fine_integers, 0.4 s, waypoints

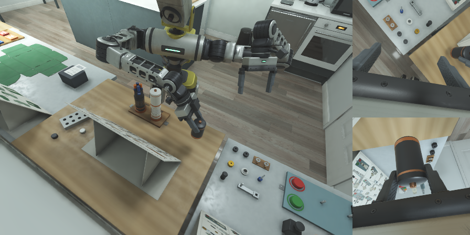R 458 186 176, 14 60 -79, -97 22 -1, 51. L 337 373 303, 45 16 -88, 34 -94 0, 110. Base. Camera 901 140 704, -65 -7 -75, -19 98 7
45777,18642,17611,-15999,20022,5455,5085,33711,37310,30338,-29204,-5189,-7464,11000,0,0,0

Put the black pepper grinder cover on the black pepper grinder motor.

40077,7915,24568,-20381,16706,6995,4324,33717,37293,30351,-29193,-5191,-7460,11000,-4,-1,0
